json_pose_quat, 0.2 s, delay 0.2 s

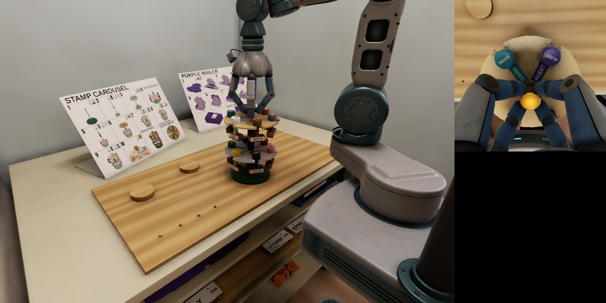R 465 47 240, 0 0 -100, -70 -71 0, 24, tips 0 -21 157, 22 0 157, 0 21 157, -21 0 157. Base. Camera -85 543 452, 73 -53 -43, -60 -80 -2
{"arm": {"position": [0.465, 0.047, 0.240], "rotation": [0.000, 0.925, -0.379, 0.001], "gripper": 0.024, "thumb": [0.000, -0.021, 0.157], "index": [0.022, 0.000, 0.157], "middle": [0.000, 0.021, 0.157], "ring": [-0.021, 0.000, 0.157]}, "base": [0.000, 0.000, 0.000]}

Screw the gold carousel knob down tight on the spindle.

{"arm": {"rotation": [0.000, 0.983, -0.185, 0.001], "gripper": 0.038, "thumb": [0.000, -0.029, 0.157], "index": [0.028, 0.000, 0.157], "middle": [0.000, 0.029, 0.158], "ring": [-0.029, 0.000, 0.158]}}
